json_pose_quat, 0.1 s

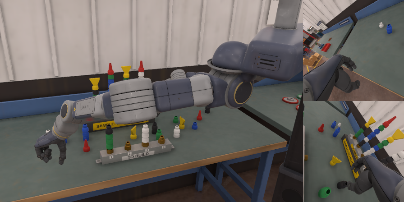R 567 -22 977, 11 -8 -99, 95 29 9, 38, tips 15 20 124, 24 73 125, 6 74 125, -10 41 66, -21 39 59. L 539 512 992, 0 0 -100, -92 -40 0, 38, tips 14 -21 124, 24 -73 125, 6 -74 125, -10 -41 66, -21 -39 60. Base. Camera -221 866 1555, 61 -68 -40, -74 -67 2
{"right": {"position": [0.567, -0.022, 0.977], "rotation": [0.070, 0.596, 0.800, 0.002], "gripper": 0.038, "thumb": [0.015, 0.020, 0.124], "index": [0.024, 0.073, 0.125], "middle": [0.006, 0.074, 0.125], "ring": [-0.010, 0.041, 0.066], "little": [-0.021, 0.039, 0.059]}, "left": {"position": [0.539, 0.512, 0.992], "rotation": [0.001, -0.836, 0.549, 0.000], "gripper": 0.038, "thumb": [0.014, -0.021, 0.124], "index": [0.024, -0.073, 0.125], "middle": [0.006, -0.074, 0.125], "ring": [-0.010, -0.041, 0.066], "little": [-0.021, -0.039, 0.060]}, "base": [0.000, 0.000, 0.000]}

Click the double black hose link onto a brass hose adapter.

{"right": {"position": [0.569, -0.048, 0.957], "rotation": [0.069, 0.604, 0.794, 0.001], "ring": [-0.010, 0.041, 0.065]}, "left": {"thumb": [0.015, -0.020, 0.124]}}
